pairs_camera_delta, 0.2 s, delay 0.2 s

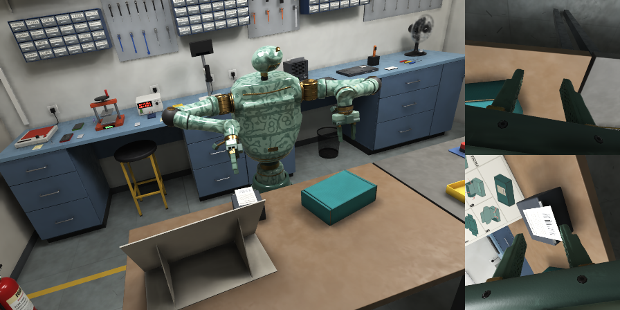R 13 63 1249, 12 92 -38, 13 37 92, 47. L 543 -81 1348, 17 95 27, 98 -19 4, 51. Base. Camera 785, -14 -87 -47

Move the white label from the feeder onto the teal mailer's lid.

R: position x=+25 y=+44 z=-15 rotation rx=-6.7 ry=-7.9 rz=-1.7 grip=-3 | L: position x=+0 y=+0 z=+0 | base forward=+0 left=+0 turn_left=+0.0
